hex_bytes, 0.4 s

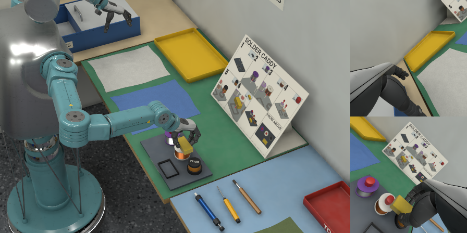R 29 1358 1355, 1 100 0, 89 -1 45, 32, tips 15 22 124, 21 68 125, 4 69 124. L -262 1325 2057, 0 100 0, -88 0 -47, 96, tips 15 12 123, 21 -106 124, 4 -106 125. Base. Camera 1475, 0 67 74, 100 0 0

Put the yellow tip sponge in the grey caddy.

7D25179E380A7F7821D2E800800800800800800800800800800800800800800800000800800800800800800800800800800800800
